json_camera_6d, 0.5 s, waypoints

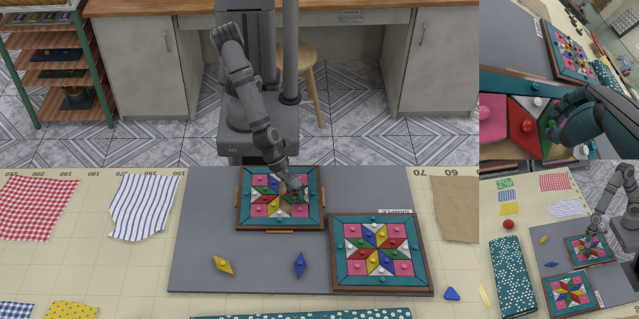R 169 116 1605, 7 70 71, 66 50 -56, 14, tips 12 26 105, 21 52 106, 6 53 105. Base. Camera 1270, -7 -70 -71
{"arm": {"position": [0.169, 0.116, 1.605], "rotation": [0.750, -0.502, 0.430, 0.658, 0.502, -0.562], "gripper": 0.014, "thumb": [0.012, 0.026, 0.105], "index": [0.021, 0.052, 0.106], "middle": [0.006, 0.053, 0.105]}, "base": [0.000, 0.000, 0.000]}

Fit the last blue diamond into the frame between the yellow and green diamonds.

{"arm": {"position": [0.166, 0.130, 1.549], "rotation": [0.852, -0.408, 0.328, 0.520, 0.581, -0.627], "gripper": 0.018, "thumb": [0.012, 0.024, 0.105], "index": [0.021, 0.054, 0.105], "middle": [0.006, 0.055, 0.105]}, "base": [0.000, 0.000, 0.000]}
